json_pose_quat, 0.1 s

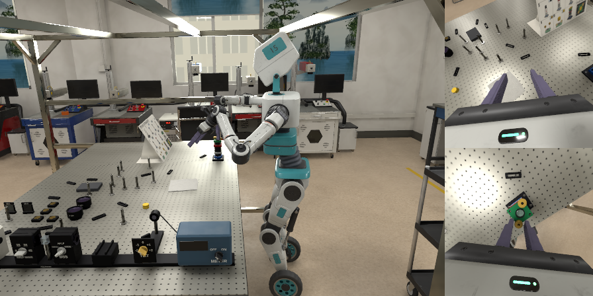R 448 -167 162, 0 0 -100, -55 -83 0, 30. L 524 217 233, 65 -17 -74, -25 -97 0, 65. Base. Camera -1 1916 741, 20 -94 -29, -98 -20 -2
{"right": {"position": [0.448, -0.167, 0.162], "rotation": [0.000, 0.957, -0.290, 0.000], "gripper": 0.030}, "left": {"position": [0.524, 0.217, 0.233], "rotation": [0.046, 0.926, -0.116, 0.357], "gripper": 0.065}, "base": [0.000, 0.000, 0.000]}

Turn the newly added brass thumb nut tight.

{"right": {"rotation": [0.000, 0.998, -0.058, 0.000]}}
